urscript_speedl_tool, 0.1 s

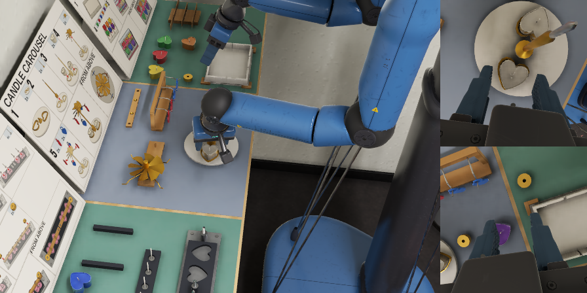R -1 1010 1369, -36 93 10, 26 0 96, 40. L 7 1075 1095, -6 91 41, 99 0 15, 51. Base. Camera 1954, 2 70 71, 100 -3 0

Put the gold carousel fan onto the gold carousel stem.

speedl(in_tool([0.043, -0.270, 0.060, 0.14, -0.06, -0.18]), a=5) # right
rq_move(163) # right
speedl(in_tool([-0.017, -0.152, -0.165, 0.77, -0.32, -1.24]), a=5) # left
rq_move(129) # left
set_base([0.000, 0.000, 0.00])
